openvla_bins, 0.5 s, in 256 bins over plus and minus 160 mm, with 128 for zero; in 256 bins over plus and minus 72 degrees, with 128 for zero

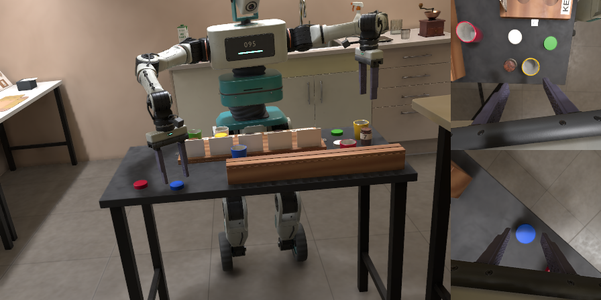R -166 89 1477, 16 95 28, -84 28 -47, 67. L 536 -213 1659, 10 93 36, -17 -34 92, 74. Base. Camera 642, -10 -93 -36

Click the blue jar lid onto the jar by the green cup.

130 144 134 128 128 128 133 128 128 128 128 128 128 147 128 128 128
